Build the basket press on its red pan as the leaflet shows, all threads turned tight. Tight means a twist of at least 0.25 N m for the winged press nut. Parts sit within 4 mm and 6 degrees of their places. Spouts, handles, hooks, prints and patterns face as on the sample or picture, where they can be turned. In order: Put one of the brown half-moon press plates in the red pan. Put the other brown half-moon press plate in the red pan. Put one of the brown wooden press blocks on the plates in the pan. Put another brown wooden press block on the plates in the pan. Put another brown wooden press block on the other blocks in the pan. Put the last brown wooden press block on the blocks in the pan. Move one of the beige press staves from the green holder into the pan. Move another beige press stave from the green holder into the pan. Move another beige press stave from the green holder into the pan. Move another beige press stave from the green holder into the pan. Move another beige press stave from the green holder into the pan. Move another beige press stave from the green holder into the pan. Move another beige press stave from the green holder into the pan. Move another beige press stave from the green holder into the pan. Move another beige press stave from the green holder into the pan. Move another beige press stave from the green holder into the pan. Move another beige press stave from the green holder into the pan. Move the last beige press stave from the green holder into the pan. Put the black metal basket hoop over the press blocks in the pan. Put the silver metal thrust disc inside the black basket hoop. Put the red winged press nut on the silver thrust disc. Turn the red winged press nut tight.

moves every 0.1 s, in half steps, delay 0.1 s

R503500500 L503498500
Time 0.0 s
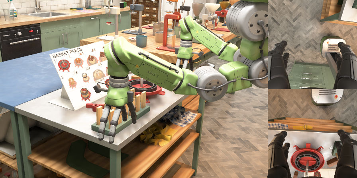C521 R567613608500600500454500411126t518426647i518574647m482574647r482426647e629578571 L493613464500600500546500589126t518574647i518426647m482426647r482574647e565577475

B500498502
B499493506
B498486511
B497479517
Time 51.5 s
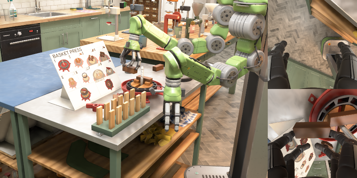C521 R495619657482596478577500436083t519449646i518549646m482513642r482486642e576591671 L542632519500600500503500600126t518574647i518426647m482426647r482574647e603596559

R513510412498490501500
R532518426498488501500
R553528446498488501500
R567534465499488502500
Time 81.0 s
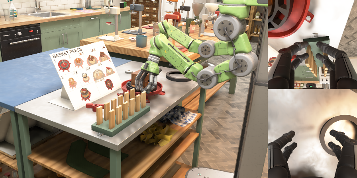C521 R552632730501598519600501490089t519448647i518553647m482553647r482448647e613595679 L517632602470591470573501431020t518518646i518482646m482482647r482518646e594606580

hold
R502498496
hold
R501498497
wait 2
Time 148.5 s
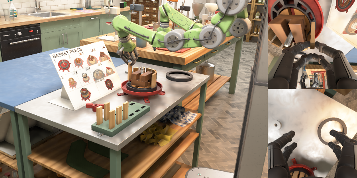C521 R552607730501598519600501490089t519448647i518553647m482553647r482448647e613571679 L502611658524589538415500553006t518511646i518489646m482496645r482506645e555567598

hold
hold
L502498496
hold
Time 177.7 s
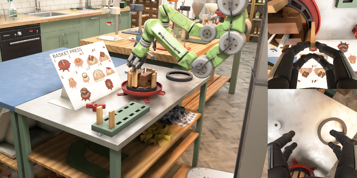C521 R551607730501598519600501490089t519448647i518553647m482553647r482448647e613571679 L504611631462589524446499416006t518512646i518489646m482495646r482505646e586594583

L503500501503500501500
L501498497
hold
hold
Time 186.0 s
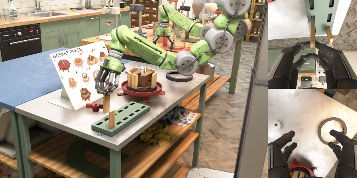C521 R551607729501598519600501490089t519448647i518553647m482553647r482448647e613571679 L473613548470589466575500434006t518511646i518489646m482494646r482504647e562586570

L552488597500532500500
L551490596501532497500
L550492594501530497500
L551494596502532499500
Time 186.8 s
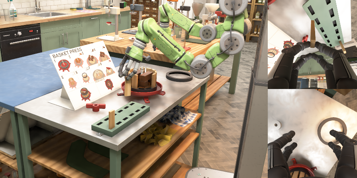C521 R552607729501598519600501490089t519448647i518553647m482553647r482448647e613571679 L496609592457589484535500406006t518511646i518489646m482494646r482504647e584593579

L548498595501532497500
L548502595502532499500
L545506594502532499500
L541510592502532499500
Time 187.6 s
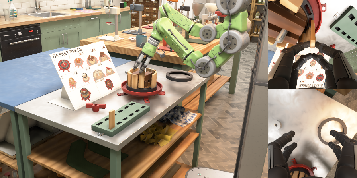C521 R552607730501598519600501490089t519448647i518553647m482553647r482448647e613571679 L510611626454589501498499400006t518511646i518489646m482494646r482504647e591594583

hold
hold
hold
hold
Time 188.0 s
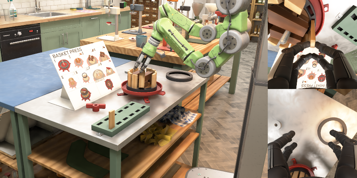C521 R552607730501598519600501490089t519448647i518553647m482553647r482448647e613571679 L511612627454589502496500400006t518511646i518489646m482494646r482504647e591594583

hold
hold
L501500497
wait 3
L501504497498498497500
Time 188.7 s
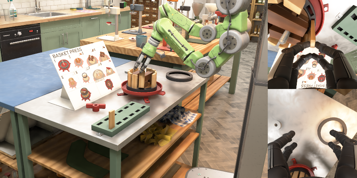C521 R552607730501598519600501490089t519448647i518553647m482553647r482448647e613571679 L511612627455589502496500400006t518511646i518489646m482494646r482504647e591594583

L499508498497496495500
L500508500
L502510499
L503516498
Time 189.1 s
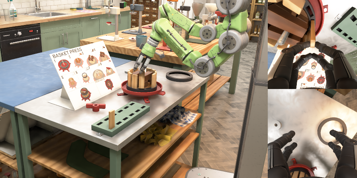C521 R551607730501598519600501490089t519448647i518553647m482553647r482448647e613571679 L510613627457590500498499400006t518511646i518489646m482494646r482504647e590593584

L503522498
L502524499
L502520499
L501510497
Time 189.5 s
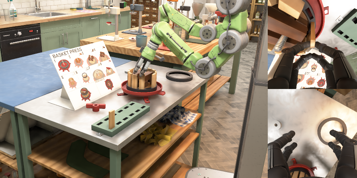C521 R552607730501598519600501490089t519448647i518553647m482553647r482448647e613571679 L510618627457590500498499400006t518511646i518489646m482494646r482504647e592595583

hold
L502500499
hold
Lt500488494i500517493m500519490r500481490
L502500496t500496498i500506498m500507497r500493497
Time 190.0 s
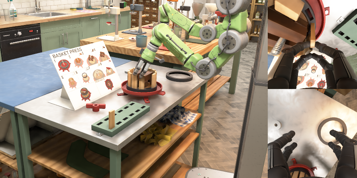C521 R552607730501598519600501490089t519448647i518553647m482553647r482448647e613571679 L510619627457590500498499400006t518511646i518489646m482494646r482504647e592595583

L502502496t500501500i500499500m500499500r500501500
Lt500501500m500499500r500501500
L501498497t500502500i500498500m500498500r500501500
L501484497t500502500i500498500m500498500r500502500
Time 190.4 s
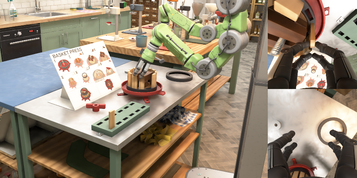C521 R552607730501598519600501490089t519448647i518553647m482553647r482448647e613571679 L510620626457590500498499400011t518513646i518487646m482492647r482507647e592595583

L500466493500498500500t500506500i500495500m500493500r500506500
L495460477500494500500i500494500m500491500r500511499
L489466457500488500500t500503500i500496500
L482476431500478500500i500499500
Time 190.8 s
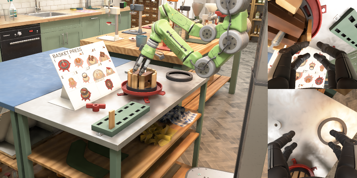C521 R551607730501598519600501490089t519448647i518553647m482553647r482448647e613571679 L509613623457590498501499400021t518519646i518482646m482485647r482513647e591594583

L477484411500472500500
L472492399498470501500
L473498397498470501500
L473500397498468501500
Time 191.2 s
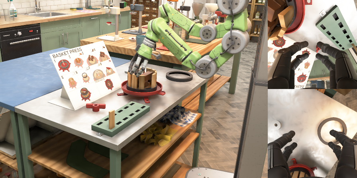C521 R552607729501598519600501490089t519448647i518553647m482553647r482448647e613571679 L504611604458590490521499402021t518519646i518482646m482482647r482518646e590593580

L471502398498468501500
L471504398499468503500
L471506398499468503500
L471506398498470501500
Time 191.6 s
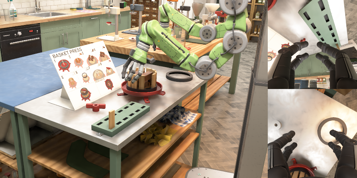C521 R551607730501598519600501490089t519448647i518553647m482553647r482448647e613571679 L497612579461590480546500411021t518519646i518482646m482482647r482518646e586593576

L471508398498470501500
L470508400498470501500
L470508400498468501500
L472510399499468503500
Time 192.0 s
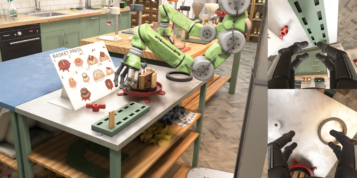C521 R551607729501598519600501490089t519448647i518553647m482553647r482448647e613571679 L490614557467590471565499424021t518519646i518482646m482482647r482518646e580593572

L472512399499470503500
L470516400498470501500
L472520404498472501500
L478526424498478501500
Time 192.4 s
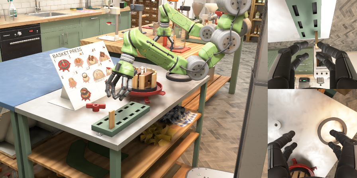C521 R551607729501598519600501490089t519448647i518553647m482553647r482448647e613571679 L484617535473589464580500440021t518519646i518482646m482482647r482518646e572591567

L485532446498484501500
L492534472499490503500
L499530491t500498500i500502500m500504499r500498500
L503520501t500496500i500504500m500506499r500496500
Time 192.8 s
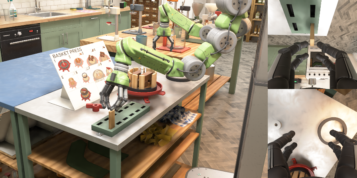C521 R551607729501598519600501490089t519448647i518553647m482553647r482448647e613571679 L481624527476589462585500447021t518519646i518482646m482482647r482518646e569590564

L504512502t500496500i500504500
L502504503500500500500t500496500i500504500m500505500r500496500
L501500502t500496500i500504500m500504500r500496500
Lt500496500i500504500m500504500r500496500
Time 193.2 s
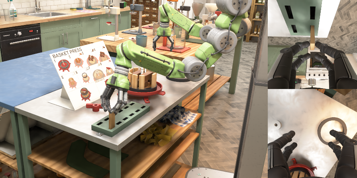C521 R551607729501598519600501490089t519448647i518553647m482553647r482448647e613571679 L482626527476589462585500447011t518513646i518486646m482489646r482513646e570591564

Lt500498500i500502500m500504500r500496500
Lt500501500i500499500m500504500r500496500
Lm500504500r500496500
Lr500496500
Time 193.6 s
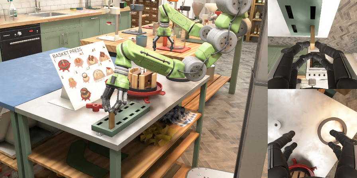C521 R551607729501598519600501490089t519448647i518553647m482553647r482448647e613571679 L482626527476589462585500447011t518513647i518486647m482493646r482509646e570591565

Lt500499500i500502500m500501500r500499500
Lt500492497i500511496m500509496r500491496
Lt500498500i500503500m500502500r500497500
L503498501t500497499i500505498m500505498r500495498
Lt500491496i500514494m500513493r500486493
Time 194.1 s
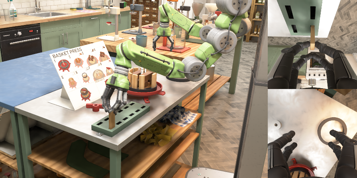C521 R551607729501598519600501490089t519448647i518553647m482553647r482448647e613571679 L482626527476589462585500447009t518512647i518487647m482494647r482507647e570591564

Lt500485492i500522488m500522487r500478487
Lt500483492i500524488m500524486r500476486
Lr500477487
hold
L503490501
L503478501
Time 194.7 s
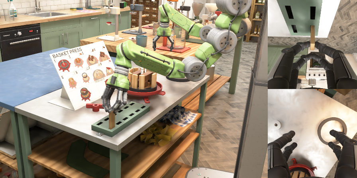C521 R551607729501598519600501490089t519448647i518553647m482553647r482448647e613571679 L482626528476589462585500447006t518511646i518489646m482496646r482506646e570591565

L502466503
L503460505
L511460517500502500500
L522462538500506500500
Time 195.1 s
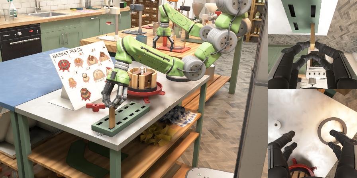C521 R551607729501598519600501490089t519448647i518553647m482553647r482448647e613571679 L482620528476589462585500447006t518511646i518489646m482496646r482506646e569590565

L533466564500510500500
L544474585499512498500
L549482597499514498500
L550486598502516499500
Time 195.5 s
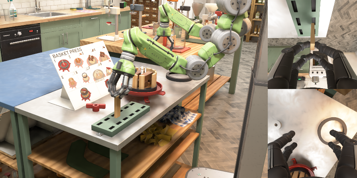C521 R551607729501598519600501490089t519448647i518553647m482553647r482448647e613571679 L488614541473589463581500441006t518511646i518489646m482496646r482506646e574591569

L550490598502516499500
L551492600502514499500
L551494600501514497500
L550494598499516498500
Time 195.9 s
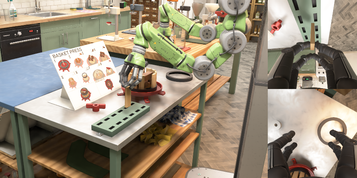C521 R551607729501598519600501490089t519448647i518553647m482553647r482448647e613571679 L500611565469589467573500432006t518511646i518489646m482496646r482506646e586593575

L550496598500516500500
L552496597502516499500
L551496600502516499500
L551496600502516499500
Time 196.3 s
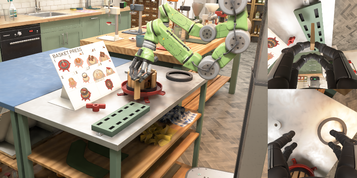C521 R552607729501598519600501490089t519448647i518553647m482553647r482448647e613571679 L510610586465589470564500423006t518511646i518489646m482496646r482506646e593593578

L549498599502516499500
L545500602502516499500
L541502602502516499500
L534506599500516500500
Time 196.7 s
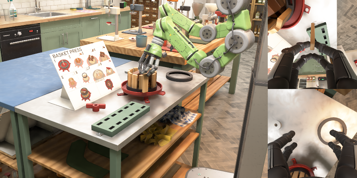C521 R552607729501598519600501490089t519448647i518553647m482553647r482448647e613571679 L520609608462589475555500416006t518511646i518489646m482496646r482506646e595592582

L525508588500514500500
L517510568502510499500
L508508542502506499500
hold
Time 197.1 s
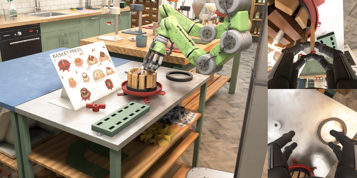C521 R551607730501598519600501490089t519448647i518553647m482553647r482448647e613571679 L524611624460589478548499412006t518511646i518489646m482496646r482506646e593591586

hold
hold
hold
hold
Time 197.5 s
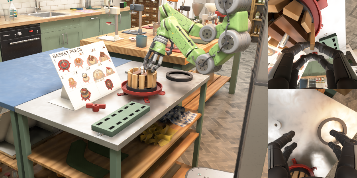C521 R552607730501598519600501490089t519448647i518553647m482553647r482448647e613571679 L524612627460589478547500412006t518511646i518489646m482496646r482506646e593591587

hold
hold
L501500497
hold
L501498497
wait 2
L500500504499498503500
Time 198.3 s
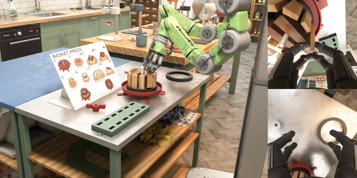C521 R552607730501598519600501490089t519448647i518553647m482553647r482448647e613571679 L524612626460589478547500412006t518511646i518489646m482496646r482506646e593591587

L498502508498496504500
L498504508
L499504503500498500500
L502506499
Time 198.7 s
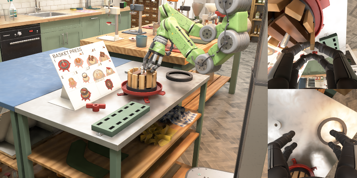C521 R552607730501598519600501490089t519448647i518553647m482553647r482448647e613571679 L523612628459588477549499413006t518511646i518489646m482496646r482506646e592592589

L503508498
L503516498
L501522497
L501524497
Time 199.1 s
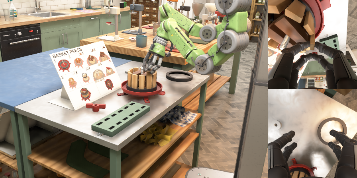C521 R552607730501598519600501490089t519448647i518553647m482553647r482448647e613571679 L524615628459588476549499413006t518511646i518489646m482496646r482506646e593593588

L502520499
hold
L503502498
hold
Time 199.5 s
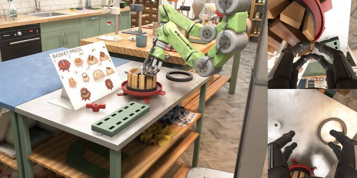C521 R551607730501598519600501490089t519448647i518553647m482553647r482448647e613571679 L523619628460588476549499413006t518511646i518489646m482496646r482506646e593594588

hold
R514506503497504499500 L501502497t500488495i500517492m500518491r500482491
R525514510496510500500 L501504497t500496499i500506498m500506498r500494498
R538526516494518502500 Lt500501500i500499500m500499500r500501500
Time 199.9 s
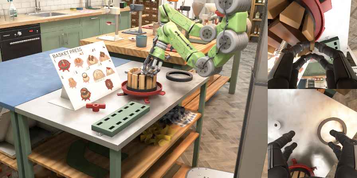C521 R552607730502598518599500489089t519448647i518553647m482553647r482448647e613571680 L524619628460588477549499413007t518511646i518489646m482495646r482506646e593595587

R550534523493522500500 L503498498t500501500i500499500r500501500
R558538528491526501500 L503490498t500502499i500498499m500499499r500501499
R560540528490528504500 L501478497t500502499i500498499m500498499r500502499
R562542527490528504500 L496472498500502500500t500506500i500495500m500493500r500507500
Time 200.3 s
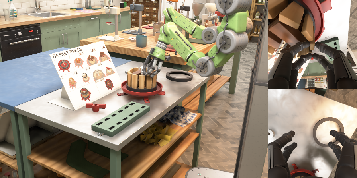C521 R564615736503599511596500471089t519448647i518553647m482553647r482448647e619576681 L524618628459588477549499413012t518514646i518486646m482493646r482508646e593594588

R561542530492528503500 L490470499500504500500m500490501r500509501
R561540530492528503500 L478470499500508500500t500502501i500497501m500491501
R560540528490528504500 L462474500502512499500t501501500i500498500m500493500r500506500
R558538528493526504500 L448480504502516496500t501506500i500493500m500490500r500509500
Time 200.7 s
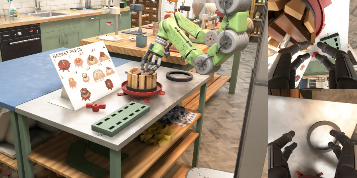C521 R575624741502600504589500454089t519448647i518553647m482553647r482448647e622579681 L521613628459588478546499411020t518518646i518482646m482485647r482516647e591592589

R553536524495524503500 L438484511502520496500i500493500r500508500
R541526517495518503500 L434490516501522497500
R528516511497512502500 L435496517502522499500t500502500
R515508505 L442500517502522499500
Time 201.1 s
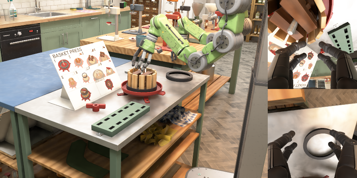C521 R587632747499600498579500439089t519448647i518553647m482553647r482448647e626583682 L506610631459590485532499405033t519524646i518476646m482476647r482524647e581589594

L451500517502518499500
L464500511502514499500
L477500505502510499500
L489500502
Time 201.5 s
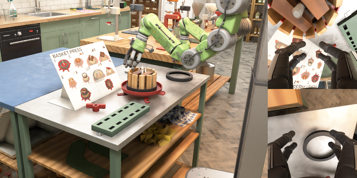C521 R588633747499600498578500438089t519448647i518553647m482553647r482448647e626583682 L497610635459591490521499402034t519525646i518475646m482475647r482525647e576588596

hold
hold
hold
hold
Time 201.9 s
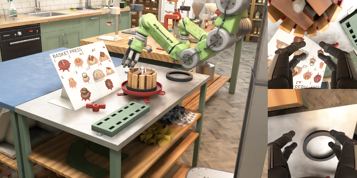C521 R588633747499600498578500438089t519448647i518553647m482553647r482448647e626583682 L496610635459591492519499402034t519525646i518475646m482475647r482525647e575587597

B500500501
B501503510
B503509527
B506515545
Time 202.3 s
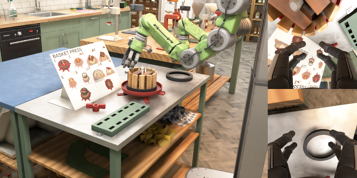C521 R585633746499600498579500439089t519448647i518553647m482553647r482448647e625583682 L495610632459591490521499402034t519525646i518475646m482475647r482525647e575587596

B507519557
B507521561
B506520557
B505516546
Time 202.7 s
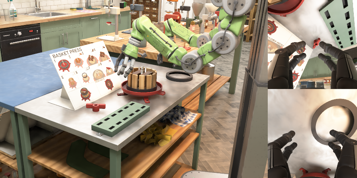C521 R554632724500600499589499455089t519448647i518553647m482553647r482448647e606583669 L487610595462591484539500408034t519525646i518475646m482475647r482525647e574588575

B504510530
hold
hold
hold
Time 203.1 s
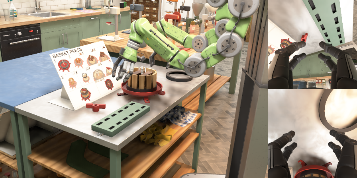C521 R548632718500600499592500460089t519448647i518553647m482553647r482448647e602583665 L488610585462591482543500410034t519525646i518475646m482475647r482525647e574588569

hold
hold
hold
hold
